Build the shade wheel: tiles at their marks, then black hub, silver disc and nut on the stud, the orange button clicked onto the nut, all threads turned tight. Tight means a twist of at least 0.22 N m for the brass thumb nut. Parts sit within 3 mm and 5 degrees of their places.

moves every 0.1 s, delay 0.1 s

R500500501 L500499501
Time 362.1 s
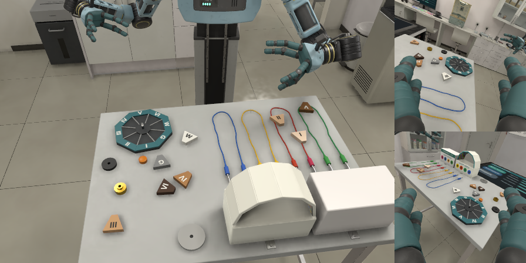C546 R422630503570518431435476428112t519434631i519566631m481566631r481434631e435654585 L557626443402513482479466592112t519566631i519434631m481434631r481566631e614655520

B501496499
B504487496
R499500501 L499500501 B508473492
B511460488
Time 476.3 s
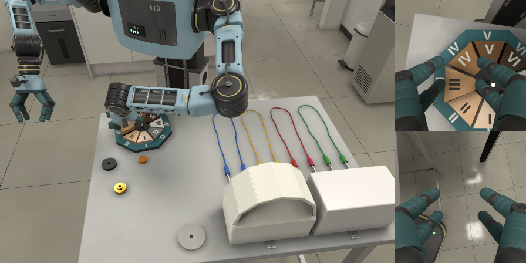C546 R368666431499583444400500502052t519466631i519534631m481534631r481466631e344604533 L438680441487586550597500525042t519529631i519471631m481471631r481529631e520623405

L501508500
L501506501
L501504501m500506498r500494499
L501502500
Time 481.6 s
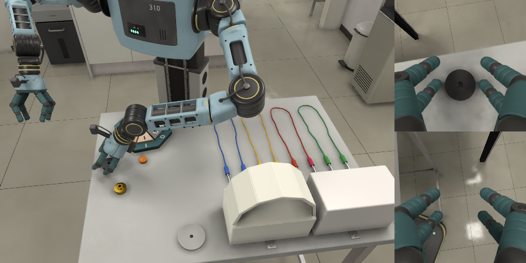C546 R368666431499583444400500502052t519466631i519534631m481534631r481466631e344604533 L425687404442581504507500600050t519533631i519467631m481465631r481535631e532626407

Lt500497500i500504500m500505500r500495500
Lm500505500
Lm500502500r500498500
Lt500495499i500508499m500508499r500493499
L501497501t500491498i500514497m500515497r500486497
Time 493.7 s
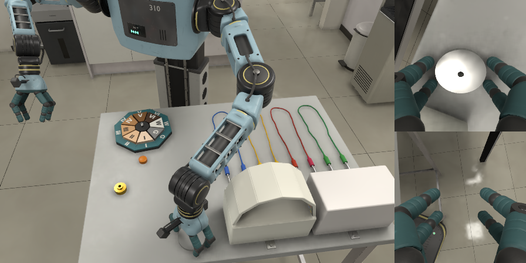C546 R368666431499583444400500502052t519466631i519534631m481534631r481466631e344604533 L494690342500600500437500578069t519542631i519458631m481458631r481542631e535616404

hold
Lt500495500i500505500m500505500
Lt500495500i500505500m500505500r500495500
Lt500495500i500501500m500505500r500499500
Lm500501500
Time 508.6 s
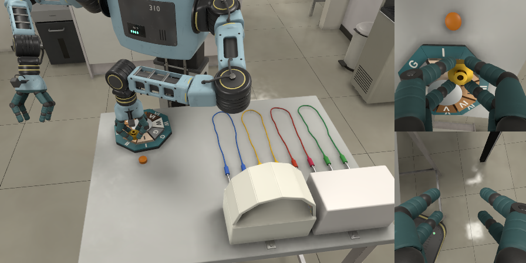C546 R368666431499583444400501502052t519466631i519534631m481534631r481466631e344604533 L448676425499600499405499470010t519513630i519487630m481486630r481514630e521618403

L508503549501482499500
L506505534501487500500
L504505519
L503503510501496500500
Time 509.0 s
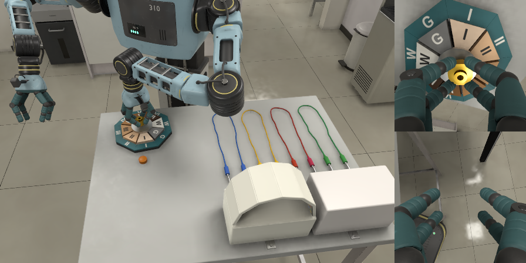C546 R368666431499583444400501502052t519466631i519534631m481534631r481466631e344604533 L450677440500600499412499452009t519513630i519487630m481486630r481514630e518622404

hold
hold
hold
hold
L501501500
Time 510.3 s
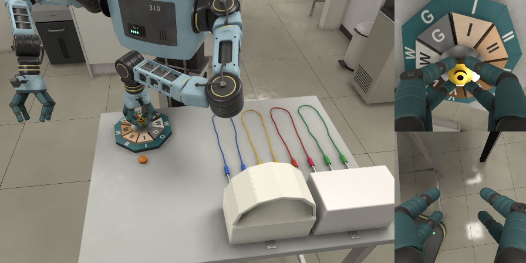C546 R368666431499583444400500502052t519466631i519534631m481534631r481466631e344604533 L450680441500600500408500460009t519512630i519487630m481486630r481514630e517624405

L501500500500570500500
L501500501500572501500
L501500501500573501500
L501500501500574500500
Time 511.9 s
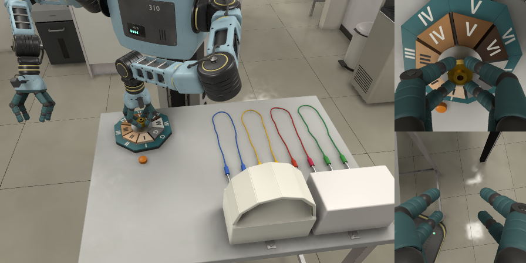C546 R368666431499583444400501502052t519466631i519534631m481534631r481466631e344604533 L450680441500600500593500536009t519512630i519487630m481486630r481513629e513607402

L501500500500570500500
L501500500500552500500
hold
hold
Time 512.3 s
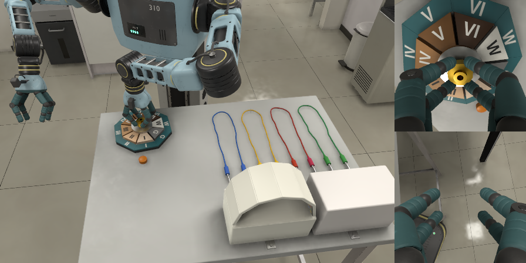C546 R368666431499583444400500502052t519466631i519534631m481534631r481466631e344604533 L450680441500600500595500468009t519512630i519487630m481486630r481513629e512604402

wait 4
Lt499495498i500509496m500510496r500491497
Lt499503500i500499499m500500499r500501500
Lt499508501i500493501m500494501r500507501
Lt499508501i500492501m500493501r500507501
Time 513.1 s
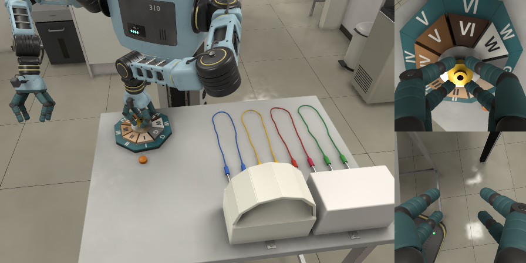C546 R368666431499583444400500502052t519466631i519534631m481534631r481466631e344604533 L450680441500600500592500462011t519513630i519486630m481485630r481514630e512604402

Lt499508502i500492502m500493502r500507502
L502500501500497500500t500504501m500496501r500504501
L501499501500479500500t500501500i500499500m500499500r500501500
L501498502500458500500t500499500
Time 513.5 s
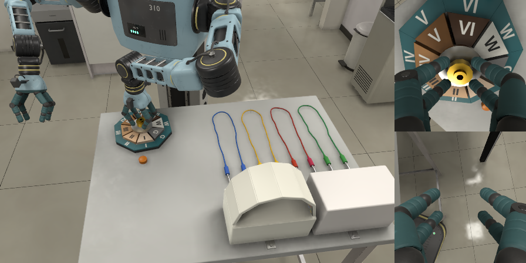C546 R368666431499583444400500502052t519466631i519534631m481534631r481466631e344604533 L450680441500600500593500462028t518522631i519478631m481478631r481521631e512604402

L501498501500441500500i500501500
L502498501500433500500
L501499500500430500500
L501499501500429500500
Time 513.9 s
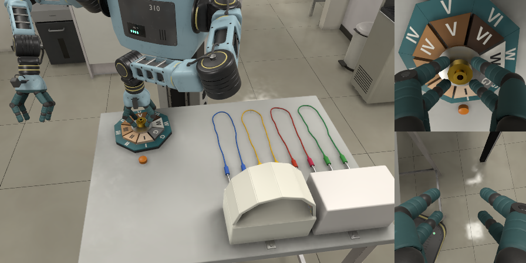C546 R368666431499583444400500502052t519466631i519534631m481534631r481466631e344604533 L450680441500600500599500515027t518521631i519479631m481479631r481521631e513606402

L501500500500429500500
L501500501500429500500e503508500
L502500500500429500500
L502500501500429501500
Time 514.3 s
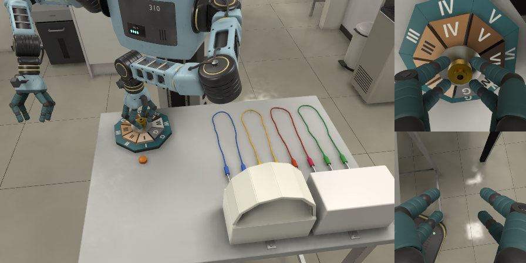C546 R368666431499583444400500502052t519466631i519534631m481534631r481466631e344604533 L450679441500600500560500580027t518521631i519479631m481479631r481521631e513609402

L501500501500429501500
L501500501499429500500
L501500501500429500500
L501499500500429500500
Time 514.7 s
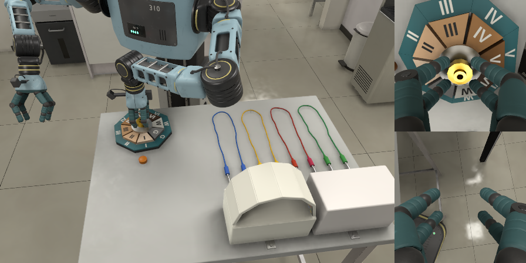C546 R368666431499583444400500502052t519466631i519534631m481534631r481466631e344604533 L450680441500600500487500599027t518521631i519479631m481479631r481521631e515612402

L501499500500429500500
L502500500500429500500
L502500501500428500500
L501500501499428500500
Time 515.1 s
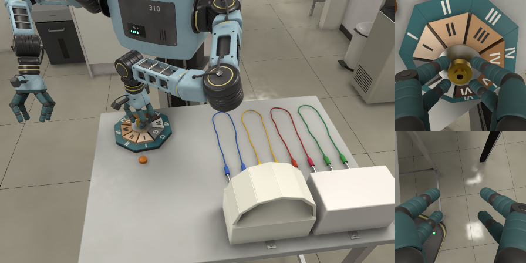C546 R368666431499583444400500502052t519466631i519534631m481534631r481466631e344604533 L450679441500600500421500561027t518521631i519479631m481479631r481521631e516616403

L501500501499429500500
L501500501500429500500
L501500500500429500500
L501500500500429500500
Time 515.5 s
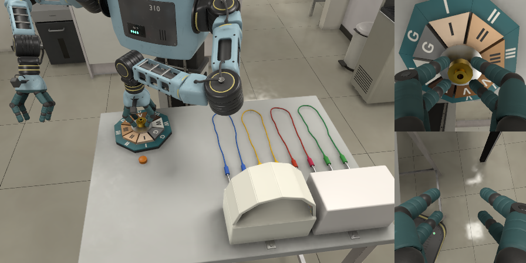C546 R368666431499583444400500502052t519466631i519534631m481534631r481466631e344604533 L450679441500600500401500487027t518521631i519479631m481479631r481521631e517621404

L501500500500429500500
L501499501500429500500
L501500501500429500500
L502500501500429500500e502513506
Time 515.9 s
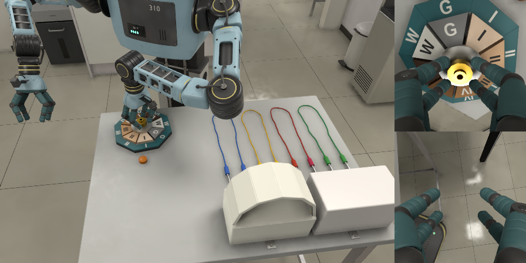C546 R368666431499583444400500502052t519466631i519534631m481534631r481466631e344604533 L450680441500600500439500421027t518521631i519479631m481479631r481521631e518626406

L501500501500429500500
L501499500500429500500
L501500501500429500500
L501500500500432500500
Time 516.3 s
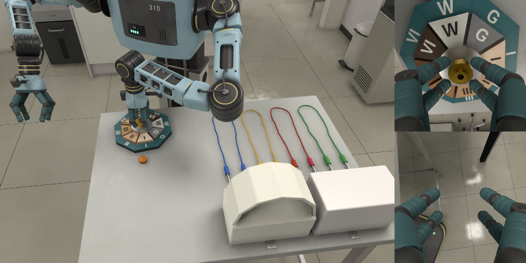C546 R368666431499583444400500502052t519466631i519534631m481534631r481466631e344604533 L450680441500600500512500401027t518521631i519479631m481479631r481521631e518631408

L502500501500450500500
hold
hold
hold
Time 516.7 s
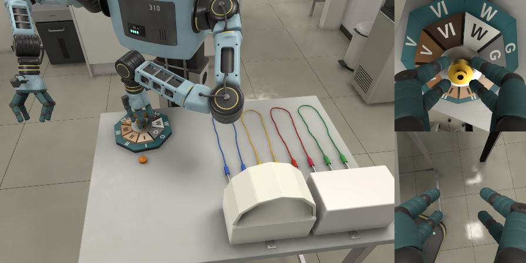C546 R368666431499583444400500502052t519466631i519534631m481534631r481466631e344604533 L450680441500600500566500425027t518521631i519479631m481479631r481521631e519635410

L501500500
hold
Lt500494500i500505500m500505500r500496500
hold
Lt500494500i500505500m500505500
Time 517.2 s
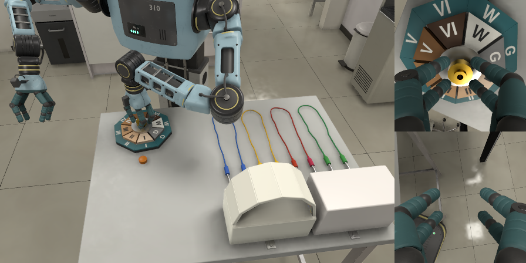C546 R368666431499583444400500502052t519466631i519534631m481534631r481466631e344604533 L450680441500600500568500427024t518520631i519480631m481480631r481520631e519636410

Lt500499500i500504500m500504500r500496501
Lt500496498i500505498m500504498r500497499
Lt500492497i500510496m500510496r500491497
L501500501500503500500i500511495m500511495r500490495
L501500501500521500500t500493497i500511496m500511496r500490496
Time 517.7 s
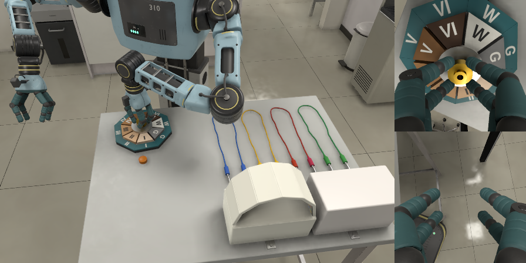C546 R368666431499583444400500502052t519466631i519534631m481534631r481466631e344604533 L450680441500600500568500427013t518514631i519485630m481485630r481516631e519636410

L501500501500542500500
L501500501500559500500t500493497i500511496m500511496r500490496
L501500501500567500500t500492497i500512495m500512495r500488495
L501500500500570500500t500490496i500514494m500514494r500486494
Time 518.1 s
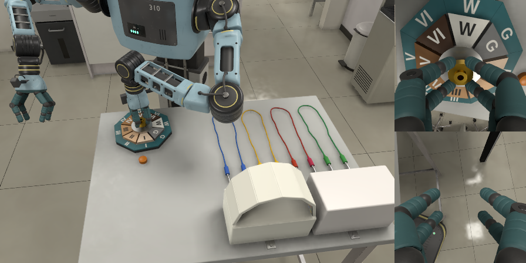C546 R368666431499583444400500502052t519466631i519534631m481534631r481466631e344604533 L450680441500600500530500405011t519513630i519487630m481486630r481515630e519633409

L501500500500571501500t499489496i500516493m500516493r500485494
L501499500500571501500m500516493r500484493
L501499501500571501500t499489496i500517493
L501499501500571500500t499490496i500516493r500485494
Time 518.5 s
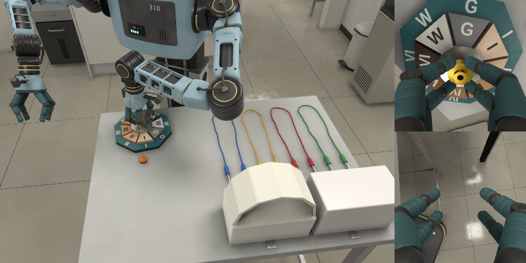C546 R368666431499583444400500502052t519466631i519534631m481534631r481466631e344604533 L450680441500600500455500411009t519512630i519487630m481487630r481514629e518628406

L501499501500571500500m500515494r500486494
L501499501500571500500t499491497i500515494m500514495r500487495
L501499501500571500500i500514494
L501500501500571500500m500513495r500488496
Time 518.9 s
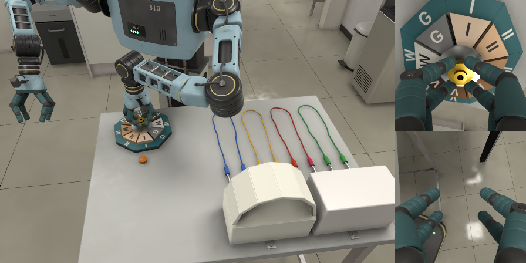C546 R368666431499583444400500502052t519466631i519534631m481534631r481466631e344604533 L450680441500600500405500468010t519512630i519487630m481487630r481514630e517623405

L501500501500571500500t499492497i500512495m500512495r500489496
L501500501500571501500t499493497i500511496m500510496r500490496e497483496
L501500501500571501500t499494498i500509497m500509497r500492497
L501500501500571500500t499495498m500508497r500493497
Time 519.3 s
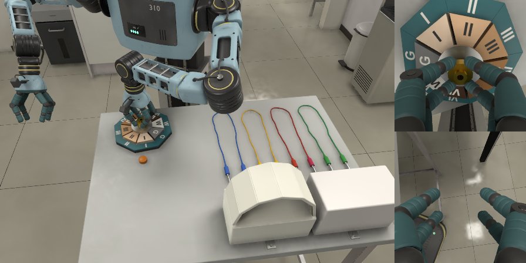C546 R368666431499583444400500502052t519466631i519534631m481534631r481466631e344604533 L450680441500600500410500544010t519512630i519486630m481486630r481514630e516618403

L501500501500571500500i500508497m500508497
L501500501500571500500m500507497r500494498
L501500501500571500500t499496498
L501500501500571500500
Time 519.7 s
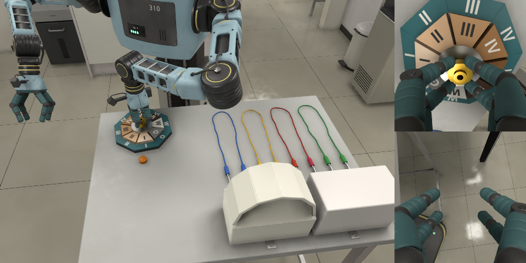C546 R368666431499583444400500502052t519466631i519534631m481534631r481466631e344604533 L450680441500600500467500594011t519513630i519486630m481486630r481514630e515614402

L501500501500571500500t499495499m500509497r500493498
L501500501500571500500t499493498i500511496m500511496r500490497
L501500501500571500500t500492497i500513495m500513495r500489496
L501500501500571500500t500493497i500512495m500511495r500490496
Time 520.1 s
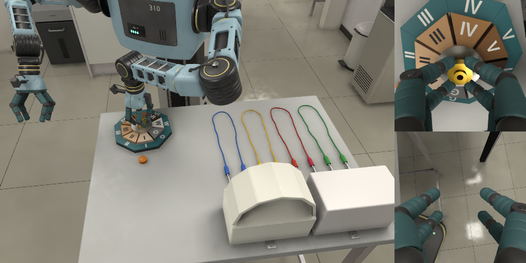C546 R368666431499583444400500502052t519466631i519534631m481534631r481466631e344604533 L450680441500600499543501590010t519512630i519486630m481486630r481514630e514610402

L501500500500571500500t499495498i500510497m500509497r500493497
L501500501500571500500i500508497m500508497r500494497
L501500501500571500500t499496498
L501500501500572499500r500494498
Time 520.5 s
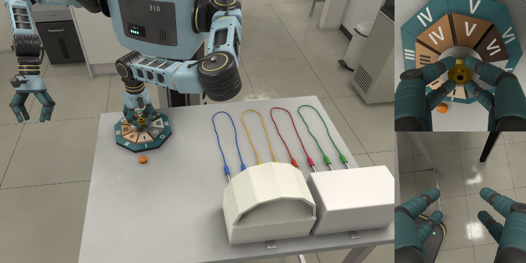C546 R368666431499583444400500502052t519466631i519534631m481534631r481466631e344604533 L450680441500600500594501534010t519513630i519486630m481486630r481514630e513606402

L501500501500568499500t499495498i500509496r500493497
L502500501500550500500t499493497i500511495m500511495r500490496
Lt499491497i500513495m500513495r500488495
L502500501500512500500i500514495m500514495r500487495
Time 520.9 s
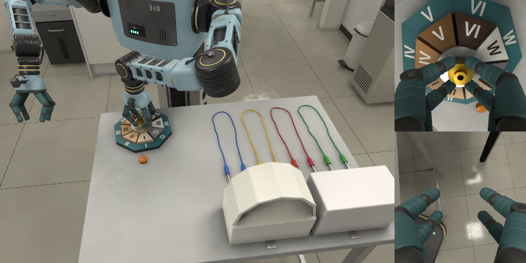C546 R368666431499583444400501502052t519466631i519534631m481534631r481466631e344604533 L450680441500600500595500468010t519513630i519487630m481486630r481514630e512604402

Lt499490496i500515494m500514494r500486494
Lt499491496i500514494r500487495
Lt499492497i500513495m500512495r500489496
Li500512495
Lt499496499i500507497m500507497r500493498
Lt499503500i500499500m500499500r500501500
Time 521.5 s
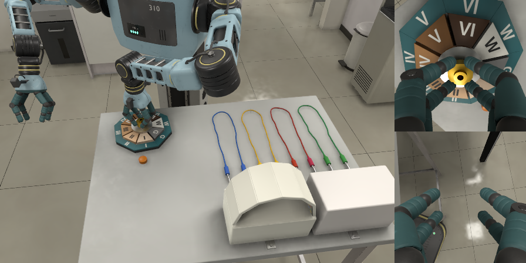C546 R368666431499583444400500502052t519466631i519534631m481534631r481466631e344604533 L450680441500600500593500462009t519512630i519487630m481487630r481514630e512603402

Lt499508501i500493501m500493501r500506501
Lt500508501i500492501m500493501r500507501
Lt500507501i500492501m500493501r500507501
Lt500503500i500496500
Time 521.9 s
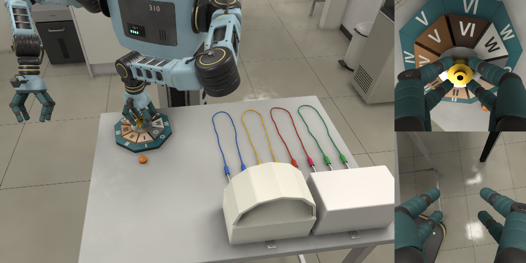C546 R368666431499583444400500502052t519466631i519534631m481534631r481466631e344604533 L450680441500600500593500462021t518519631i519482631m481482631r481518631e512603402

L501499500i500499500m500499500r500501500
L500499500500496500500t500499500
L501499500500478500500
L501499500500457500500
